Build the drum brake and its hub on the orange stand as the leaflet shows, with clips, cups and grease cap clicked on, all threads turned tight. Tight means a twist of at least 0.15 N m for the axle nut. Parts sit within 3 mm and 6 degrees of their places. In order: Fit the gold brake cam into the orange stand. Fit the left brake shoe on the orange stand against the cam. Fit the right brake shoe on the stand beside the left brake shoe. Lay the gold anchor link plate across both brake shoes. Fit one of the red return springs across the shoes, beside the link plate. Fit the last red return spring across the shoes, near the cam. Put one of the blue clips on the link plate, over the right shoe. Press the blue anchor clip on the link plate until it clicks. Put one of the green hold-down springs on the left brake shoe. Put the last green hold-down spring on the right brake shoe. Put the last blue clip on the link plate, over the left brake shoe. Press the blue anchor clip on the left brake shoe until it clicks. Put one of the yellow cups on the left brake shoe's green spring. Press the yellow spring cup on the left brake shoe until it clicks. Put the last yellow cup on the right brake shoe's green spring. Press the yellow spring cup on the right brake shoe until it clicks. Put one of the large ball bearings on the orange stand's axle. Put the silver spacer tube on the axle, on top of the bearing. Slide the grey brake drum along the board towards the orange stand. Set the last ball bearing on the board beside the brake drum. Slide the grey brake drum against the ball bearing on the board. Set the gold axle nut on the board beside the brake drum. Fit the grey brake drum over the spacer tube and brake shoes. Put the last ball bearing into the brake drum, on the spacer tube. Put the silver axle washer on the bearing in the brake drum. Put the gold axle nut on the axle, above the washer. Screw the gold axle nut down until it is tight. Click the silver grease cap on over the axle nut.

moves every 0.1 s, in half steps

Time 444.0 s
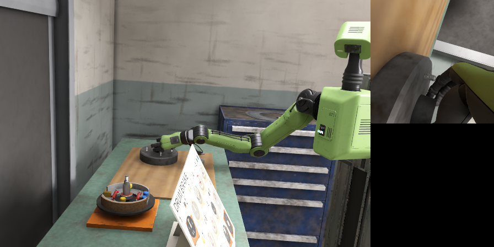C513 R475620647442538572423502437042t515511624i524568626m506568626r490543556e591609643

hold
hold
R507516502499500498500t508525491i497476493m500489497
Rt507513495m500490498
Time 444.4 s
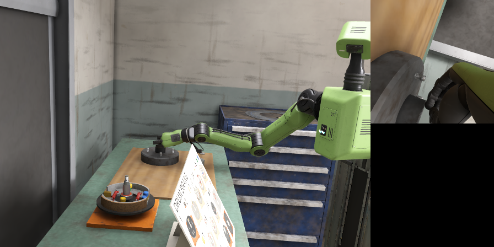C513 R475616646441536572423501436000t511543618i521548620m506552620r490543556e591609644

R502522506t507514495i499491498m499488497
R498502501500500500500t506518492i498491497m498487495
Rt506520491i498490497m499486494
Rt506521490i497489496m500486494
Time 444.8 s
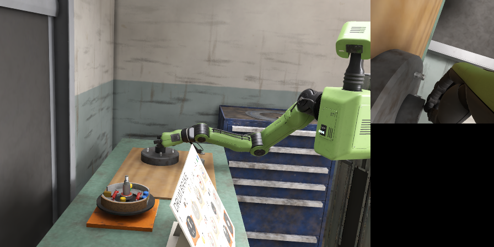C513 R474616646440536571423500436000t512541620i520546622m506549622r490543556e591609644

Rt507523490i498487495m498485493
Rt507523488i498489494m498486492
Rt506520490i498493496m498489493r500501499
R500498500t505513494i499497498m498493496r500501498
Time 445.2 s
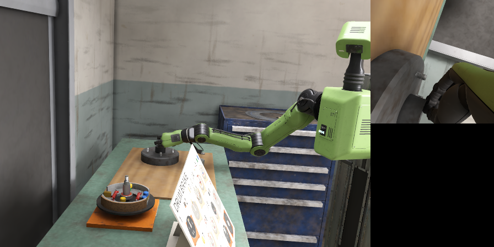C513 R475616646440536572423500436000t513542620i523543622m507548623r490543555e591609644

R502494499t504507496i499500500m498495497
R500488500500502500500t503502499i500505502m499501500r500499501
R500486500t502492502i502514503m501511502r500499506
R500490500500502500500t501486503i503518503m500517503r500498507
